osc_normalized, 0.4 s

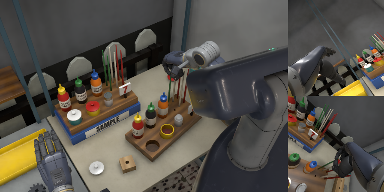R 436 -426 206, 11 -4 -99, 96 -26 12, 0, tips 17 36 106, 19 52 108, 7 44 72, -10 40 64, -21 39 58. L 507 79 254, 75 -43 -50, -43 25 -87, 96, tips 15 12 123, 21 -106 124, 4 -106 125, -13 -107 122, -28 -104 102. Base. Camera 2 336 1070, 39 -54 -75, -81 -59 0

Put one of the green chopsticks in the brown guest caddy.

[-0.013, 0.000, 0.017, 0.000, 0.000, 0.000, 1.00, 0.003, -0.023, 0.002, 0.000, 0.025, 0.007, 0.000, 0.000, 0.000, 0.000, 0.000, 0.000, 0.000, 0.000, 0.000, 0.000, 0.000, 0.000, 0.000, 0.000, 0.000, -1.00, 0.000, 0.000, 0.000, 0.000, 0.000, 0.000, 0.000, 0.000, 0.000, 0.000, 0.000, 0.000, 0.000, 0.000, 0.000, 0.000, 0.000, 0.000]
